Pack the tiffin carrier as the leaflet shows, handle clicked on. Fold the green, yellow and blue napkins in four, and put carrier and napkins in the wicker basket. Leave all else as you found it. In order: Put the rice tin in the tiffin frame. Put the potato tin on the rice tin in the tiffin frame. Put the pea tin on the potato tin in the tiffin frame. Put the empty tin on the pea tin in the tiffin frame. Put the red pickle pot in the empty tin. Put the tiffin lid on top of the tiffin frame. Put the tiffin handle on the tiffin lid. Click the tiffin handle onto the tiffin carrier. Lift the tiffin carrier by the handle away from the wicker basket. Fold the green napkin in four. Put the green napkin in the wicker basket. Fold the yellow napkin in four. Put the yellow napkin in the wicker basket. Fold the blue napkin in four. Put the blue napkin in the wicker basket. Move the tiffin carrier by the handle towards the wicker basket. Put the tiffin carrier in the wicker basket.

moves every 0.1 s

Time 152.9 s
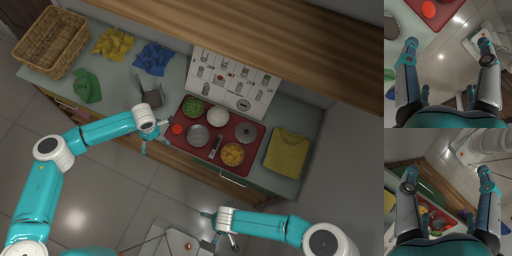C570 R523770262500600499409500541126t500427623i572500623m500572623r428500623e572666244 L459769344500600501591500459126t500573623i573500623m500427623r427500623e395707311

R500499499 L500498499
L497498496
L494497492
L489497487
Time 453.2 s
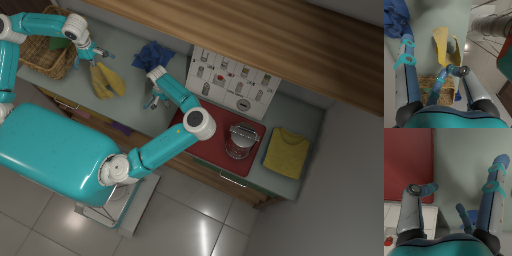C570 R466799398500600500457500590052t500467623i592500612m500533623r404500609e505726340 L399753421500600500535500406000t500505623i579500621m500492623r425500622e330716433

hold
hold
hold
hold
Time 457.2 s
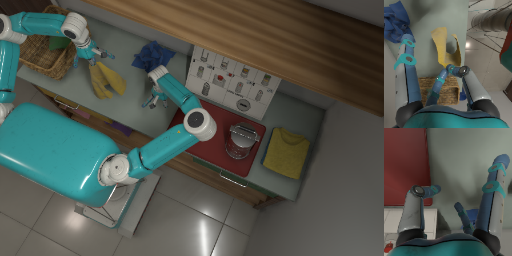C570 R465799398494600500463498593040t500474623i592500612m500528623r404500609e506727340 L399752421500600500524500403000t500505623i579500621m500492623r425500622e330717434

R495497500500506506500t500504499i504500497m500494499 L498495501500510500500e496491496
R494497499500506506500t500512495i502500498m500483493r502500502 L498495501500510500500e497493497
R494498499499506507500t500504499i503500497m500495499r501500500 L499495500500511500500
R494498500499506507500t500497501i502500498m500502501r500500499 L499495501500511500500
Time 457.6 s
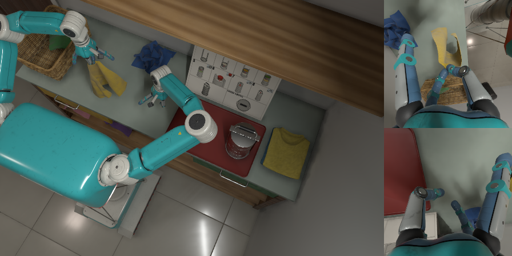C570 R462798399484599500472496596019t500483620i594500611m500516619r405500610e507728339 L399750422499600500509500400000t500505623i579500621m500492623r425500622e330714432

R495498500499506506500 L499495501500510499500
R495498500500506506500r498500498 L498495500500510499500
R494497500500506507500i501500499m500503501r498500498 L498495500500511500500e498495498
R494497499500506507500r498500498 L499495501500511500500e497491496
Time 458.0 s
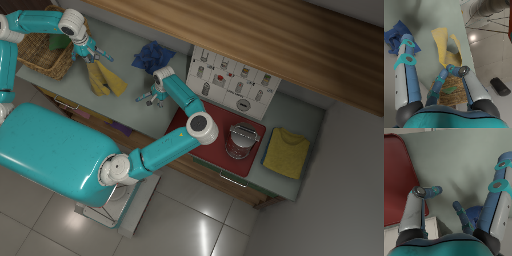C570 R459798399475597501481494598033t500476623i596500609m500523623r407500611e508729337 L398749422500600500493500400000t500505623i579500621m500493623r425500622e329714432

R495498499499506506500 L499494501500511500500e498494497
R495498499499506506500r498500498 L498495500500511500500
R494498500500506507500r498500498 L498495500500511500500
R494498500500506507500r498500498 L499495501500510500500
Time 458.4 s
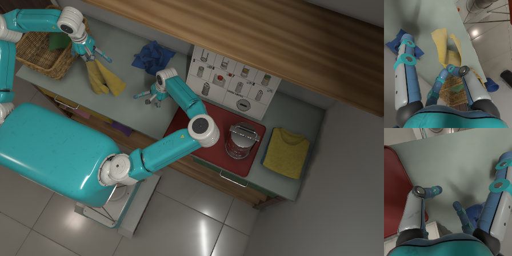C570 R457797399465594503491494599034t500476623i596500608m500524623r409500613e509731335 L398747423500600500476500403000t500505623i579500621m500493623r425500622e328712432

R494498499499506506500 L499495501500510500500
R495497500499506506500 L499495500500511500500e498496498
R494497499500506507500 L499495500500511500500e497491496
R495498499500506507500 L498495500500510500500e497494497
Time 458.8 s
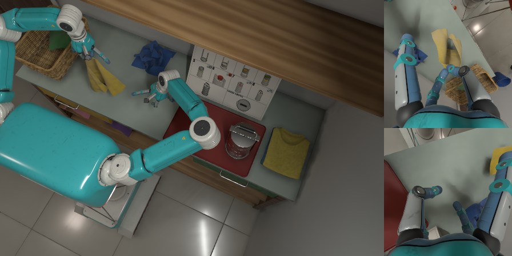C570 R454796400457590506501494600034t500476623i596500608m500524623r410500614e510732334 L398745424500600500461500408000t500505623i579500621m500493623r425500622e328711431

R494498499499506506500 L498495500500510500500
R494498500499506506500 L498496501500511500500
R494498500500506506500 L499496501500511500500
R495498499500506507500 L499497500500510500500
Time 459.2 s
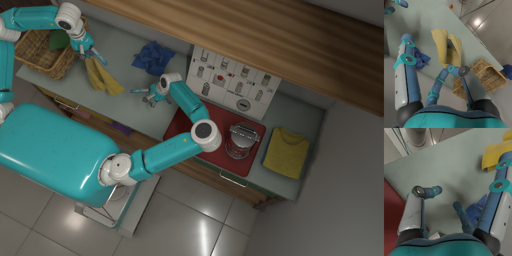C570 R452796400449586509510496599034t500476623i596500608m500524623r410500614e511734332 L397744424500600500447499415000t500505623i579500621m500493623r425500622e328711431

R494498499499506507500 L499497499500510500500e497496498
R494498499499506506500 L498497499500511500500e496492496
R494498499500506506500 L498497499500511499500
R494498499500506507500 L498497499500511500500
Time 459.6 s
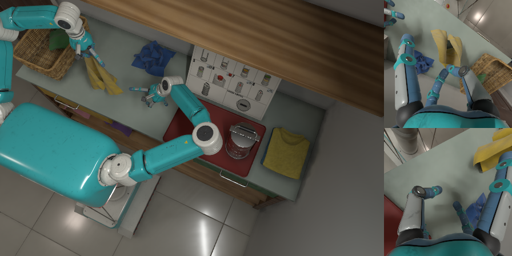C570 R449796400442581513520498598034t500476623i596500608m500524623r410500614e512736330 L396743424500600500434500425000t500505623i579500621m500493623r425500622e327709430

R493499500500505507500 L499498500500511500500
R493500500500503507500e502503497 L499498500500511500500
R493500499501500508500 L498498500500510500500
R492500499502499508500 L498497499500510500500
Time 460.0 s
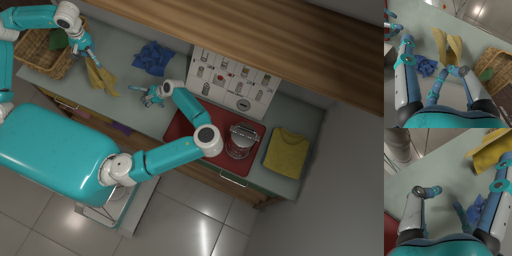C570 R446796400434574516524500597034t500476623i596500608m500524623r410500614e513738329 L396743425500600499423500437000t500505623i579500621m500493623r425500622e327710431

R492501500502498508500 L499497499500511500500
R492501500502498509500 L499497500500511500500
R492501500501498509500 L499498500500510500500
R492501499501498508500 L499498499500510500500
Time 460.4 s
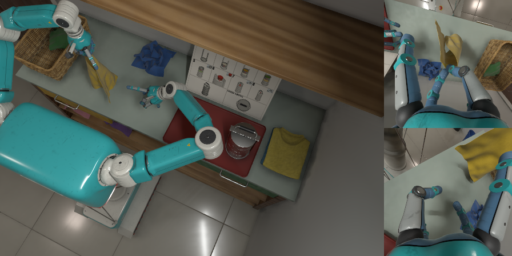C570 R443796400425564516522501598034t500476623i596500608m500524623r410500614e514744329 L396743425500600499414499450000t500504623i579500621m500493623r425500622e327711431

R491501499502498508500 L498497499500511500500
R492502500502498508500 L498497500500511500500e498499500
R493501500502498508500 L499498500500509500500
R493501499502499507500 L499498499500508500500
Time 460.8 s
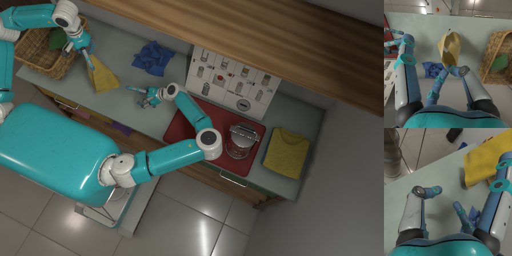C570 R439797401417554515519500598034t500476623i596500608m500524623r410500614e514750329 L395742425500600499407500464000t500504623i579500621m500493623r425500622e327711432

R494501499501499506500e500517500 L499498499500507500500
R495500500501499504500e500516500 L499498499501506500500
R497500500501499503500e500511500 L499498499501504500500
R497500499e500511499 L499498499500503500500
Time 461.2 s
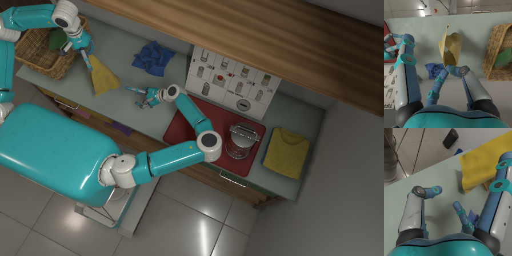C570 R437798401414548515517500599034t500476623i596500608m500524623r410500614e515756329 L395742425500600500404500472000t500504623i579500621m500493623r425500622e327712432

R498499499500500501500e500506499
R499499499500500501500
hold
R500498499
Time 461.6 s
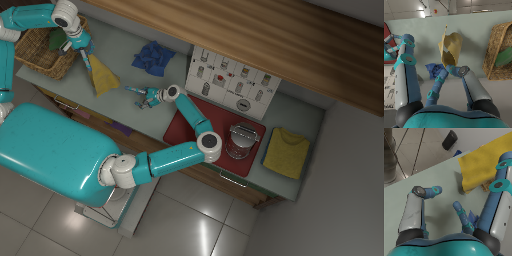C570 R437798401413547515517500599034t500476623i596500608m500524623r410500614e515758329 L395742425500600500404500474000t500504623i579500621m500493623r425500622e327712432

hold
hold
hold
hold
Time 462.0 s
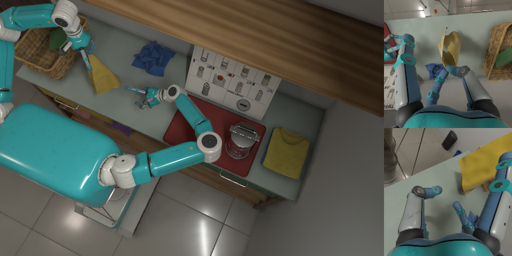C570 R437798401413547515517500599034t500476623i596500608m500524623r410500614e515757329 L395742425500600500404500474000t500504623i579500621m500493623r425500622e327712432

hold
hold
hold
hold
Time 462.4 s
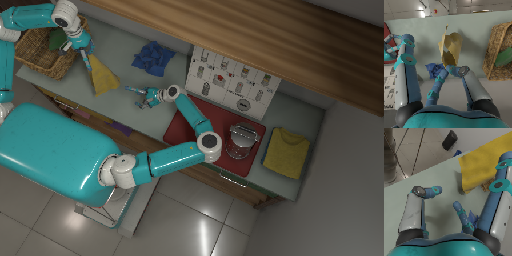C570 R437798401413547515517500599034t500476623i596500608m500524623r410500614e515757329 L395742425500600500404500474000t500504623i579500621m500493623r425500622e327712432

hold
hold
hold
hold
hold
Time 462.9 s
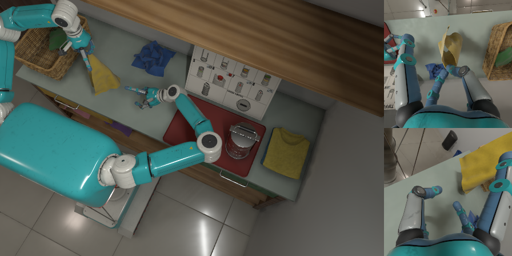C570 R437798401413547515517500599034t500476623i596500608m500524623r410500614e515757329 L395742425500600500404500474000t500504623i579500621m500493623r425500622e327712432

L499498499500499500500
L499497499500498500500
R499498499500501500500 L499496499500496500500
R499498499500502500500 L500495499500495500500
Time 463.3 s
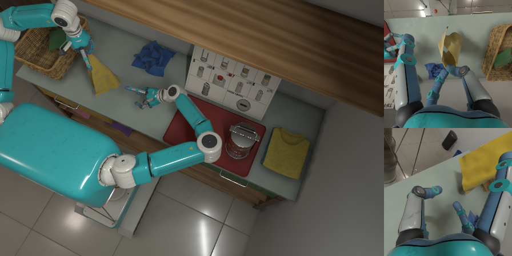C570 R437798401413547516518500598034t500476623i596500608m500524623r410500614e515757329 L395741425500600500405500470000t500504623i579500621m500493623r425500622e327712432

R499498499500502500500 L500495499500494500500
R499499498500502500500 L499494499501493500500
R499499498500502500500 L499494499501493499500
R499498499500503500500 L499494499500493499500
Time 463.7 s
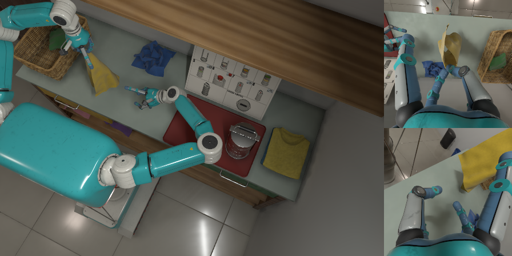C570 R437798401414547518521500598034t500476623i596500608m500524623r410500614e515757328 L395739425500600500408500461000t500504623i579500621m500493623r425500622e327710431

R499498499 L499494499500492500500e499493496
R499498499500502500500 L500494499500492500500e499490494
R500498499501503500500 L500494499500492500500e498491494
R499498498 L499496499500493500500e498492495
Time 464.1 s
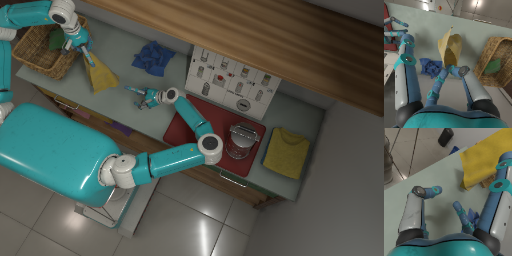C570 R437797401414547522525500597034t500476623i596500608m500524623r410500614e515756326 L395737425500600500413500450000t500504623i579500621m500493623r425500622e326707429

R499498498500502500500 L499497499500493500500
R499498499500503500500 L499498499500492500500
L499499500500492500500
R499498499500502500500 L500499499501493500500
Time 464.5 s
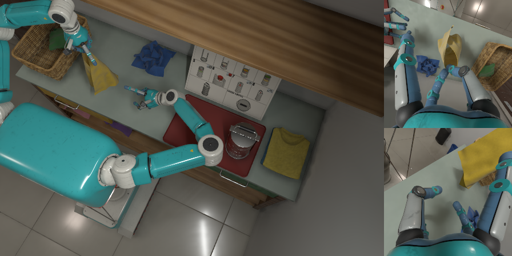C570 R436797400415547524528500596034t500476623i596500608m500524623r410500614e516756325 L395737425500600500420500441000t500504623i579500621m500493623r425500622e325705428

R499498499500503500500 L500498499501493500500
R499498498 L500498499500492500500
R499498498500502500500 L499499499500492500500
R499498499500503500500 L499499499500492500500
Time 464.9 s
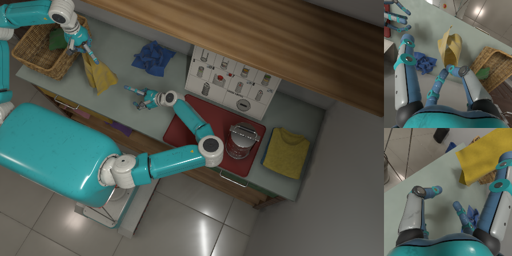C570 R436797400416547527531500595034t500476623i596500608m500524623r410500614e516755324 L395737425500600500427500432000t500504623i579500621m500493623r425500622e325705427

L500498499500493500500
R499498499500502500500 L500498499500493500500
R499499498500502500500 L500499499500492500500
R499498498500503500500 L499499499500492500500
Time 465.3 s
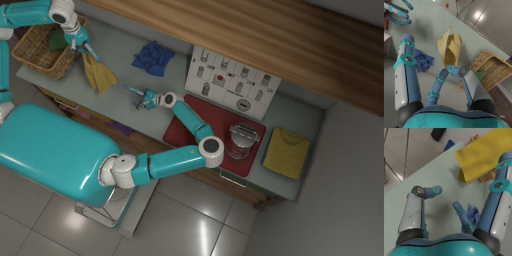C570 R436797400417547530534500594034t500476623i596500608m500524623r410500614e516754323 L395737425500600500435500424000t500504623i579500621m500493623r425500622e325704427

R499498499500503500500 L499499499500493500500
R499498499500502500500 L499498499500493500500
R499498499500502500500 L500498499500492500500
R499498498500502500500 L500498499500492500500
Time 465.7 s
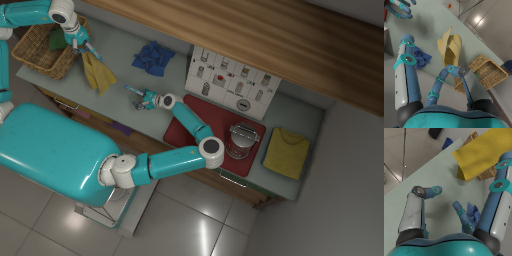C570 R436796400418547533538500593034t500476623i596500608m500524623r410500614e516753322 L395737425500600500444500417000t500504623i579500621m500493623r425500622e325704427

R499498498500502500500 L500499499500492500500
R499499499500503500500 L499499499501492500500
R499499499 L499499499501493500500
R499498499500502500500 L499498499500493500500
